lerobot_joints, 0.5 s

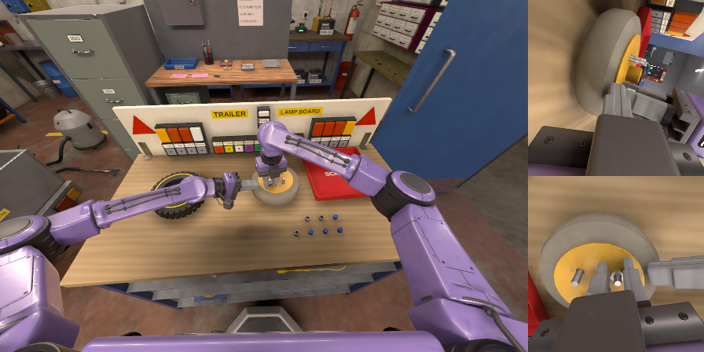R joints 85 18 99 80 -56 -118 -94, 538 -30 72, 0 0 -100, -27 96 0, 22. L joints 79 53 82 109 -51 -13 43, 538 27 67, 37 -85 -36, 14 -33 93, 0. Torso joints 735. Base. Head -1 48. Camera 127 -1 569, 67 -1 -74, -1 -100 0
{"right_j1.pos": 84.5, "right_j2.pos": 18.0, "right_j3.pos": 98.8, "right_j4.pos": 80.2, "right_j5.pos": -56.4, "right_j6.pos": -118.4, "right_j7.pos": -94.1, "right_grip.pos": 23, "left_j1.pos": 78.9, "left_j2.pos": 53.3, "left_j3.pos": 81.9, "left_j4.pos": 108.6, "left_j5.pos": -50.9, "left_j6.pos": -13.2, "left_j7.pos": 42.6, "left_grip.pos": 0, "t1.pos": 734.9, "forward.pos": 0.0, "left.pos": 0.0, "turn_left.pos": 0.0, "pan.pos": -0.8, "tilt.pos": 48.1}

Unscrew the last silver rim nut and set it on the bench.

{"right_j1.pos": 93.4, "right_j2.pos": 16.4, "right_j3.pos": 86.8, "right_j4.pos": 77.7, "right_j5.pos": -52.1, "right_j6.pos": -107.7, "right_j7.pos": -25.9, "right_grip.pos": 23, "left_j1.pos": 78.9, "left_j2.pos": 52.7, "left_j3.pos": 81.2, "left_j4.pos": 107.9, "left_j5.pos": -51.2, "left_j6.pos": -13.3, "left_j7.pos": 42.8, "left_grip.pos": 0, "t1.pos": 736.1, "forward.pos": -0.1, "left.pos": 0.0, "turn_left.pos": 0.0, "pan.pos": -0.8, "tilt.pos": 48.0}
